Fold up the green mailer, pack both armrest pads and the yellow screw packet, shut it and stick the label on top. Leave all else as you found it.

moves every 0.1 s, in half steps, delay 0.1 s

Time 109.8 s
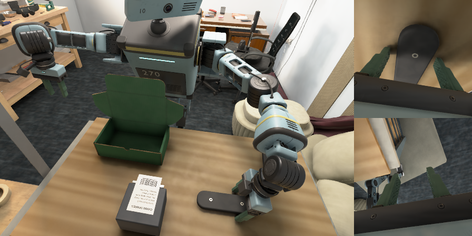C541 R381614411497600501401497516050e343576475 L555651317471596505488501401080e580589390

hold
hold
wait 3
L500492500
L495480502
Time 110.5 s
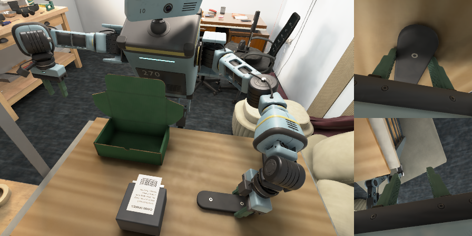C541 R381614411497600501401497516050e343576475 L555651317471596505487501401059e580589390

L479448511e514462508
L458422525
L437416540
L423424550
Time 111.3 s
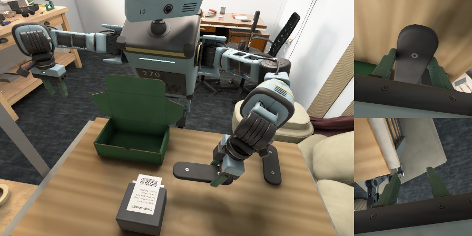C541 R381614411497600501401497516050e343577475 L532628332472596505487501401059e586573395

L398494566e482482495
L398498566500502500500e472486489
L398498566e464486486
L397496568499502502500e460482487
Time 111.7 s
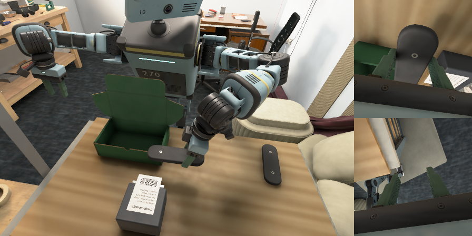C541 R381614411497600501401496516050e343577475 L510626346472596506486501401059e583569394

L397498568501504503500e454482487
L400500567e444482485
L398498566e437480487
L402502565e432484487
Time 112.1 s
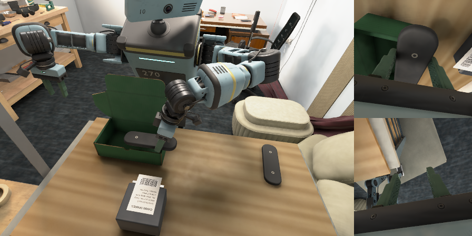C541 R381614411497600501401496516050e343577475 L488626361471596506484502401059e572565391

L418522558499502502500e440496488
L442548544
L471582530
L492600516
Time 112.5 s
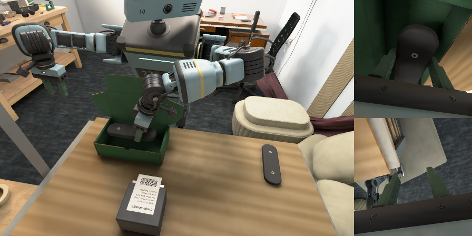C541 R381614411497600501401497516050e343577475 L470631374471596506483501401059e559564388

L501588509e487536489
L501556503
L500526500
hold
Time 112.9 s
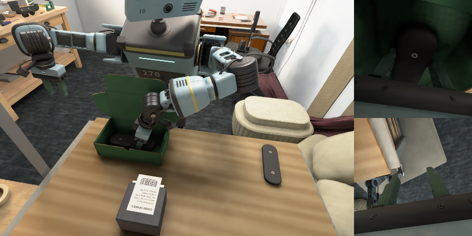C541 R381613411497600501401497516050e343576475 L469649376471596506483501401059e556571386

hold
hold
hold
L500500500500500500516
hold
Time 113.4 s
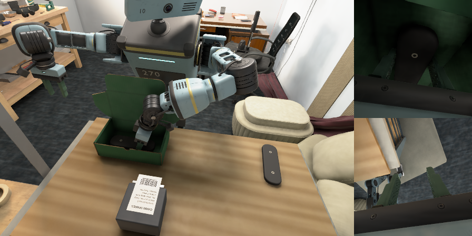C541 R381614411497600501401497516050e343576475 L469650376471596506483501401059e556572386

hold
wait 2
L501498498
L500488496
L499446491
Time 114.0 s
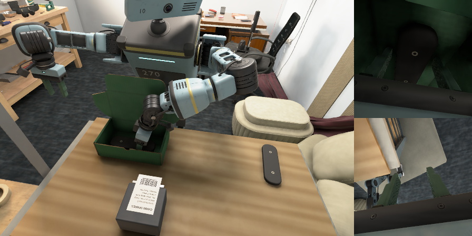C541 R381614411497600501401497516050e343576475 L469650376471596506483501401075e556572386

L501402487500502500500
L512392481498506499500
L530412473497512497500e524462516
L561448457491524495500
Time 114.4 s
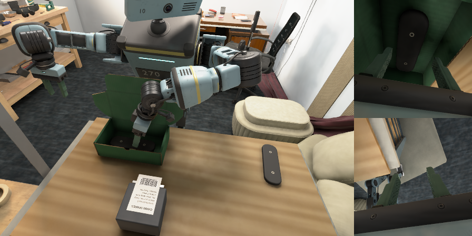C541 R381614411497600501401497516050e343576475 L470633373471596506481501402075e559566388

L593478448488536491500
L609496445486540491500
L614502447485542490500e568510517
L618502461485544490500e572504525
